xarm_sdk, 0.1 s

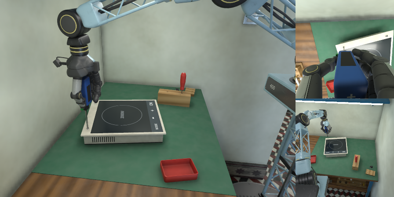R 922 40 209, -2 -5 -100, -18 -98 5, 36, tips 0 -29 175, 30 29 177, 0 30 177, -30 16 175. Base. Camera 685 741 557, 0 -90 -43, -100 -2 4
arm.set_servo_cartesian([922.1, 40.3, 209.3, 177.0, 0.6, -10.6])
arm.set_gripper_position(199)
arm.move_thumb(0.0, -28.6, 175.4)
arm.move_index(30.3, 29.0, 177.0)
arm.move_middle(0.0, 30.4, 177.4)
arm.move_ring(-30.3, 15.5, 174.5)
base.move(0.0, 0.0, 0.0)

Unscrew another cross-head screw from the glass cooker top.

arm.set_servo_cartesian([921.7, 40.0, 202.0, 176.8, 0.9, -10.6])
arm.set_gripper_position(118)
arm.move_thumb(0.0, -7.9, 168.5)
arm.move_index(30.3, 14.1, 172.4)
arm.move_middle(0.0, 12.4, 172.0)
arm.move_ring(-30.3, 15.4, 174.6)
base.move(-0.1, 0.0, 0.0)
